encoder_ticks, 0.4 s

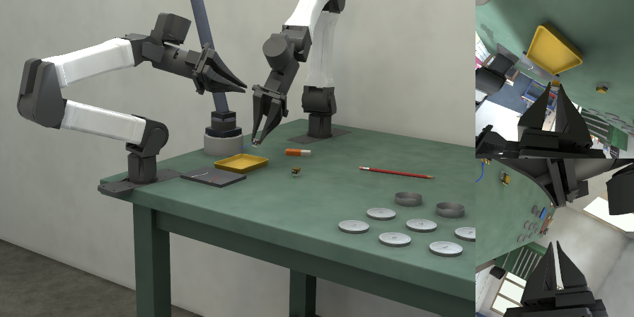R joints 84 -70 150 32 143 73, 191 -121 204, 85 47 -23, -12 60 79, 8. L joints 68 -8 133 12 83 16, 160 -39 70, 14 -67 -73, 84 47 -28, 16. Camera 1432 -1308 522, -70 66 -27, 69 73 0
3005,1247,3759,2414,3679,2875,8,2824,1957,3560,2186,2992,2234,16

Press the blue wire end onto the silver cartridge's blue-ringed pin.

3005,1247,3759,2414,3679,2875,8,2955,2075,3434,2331,3170,2263,13
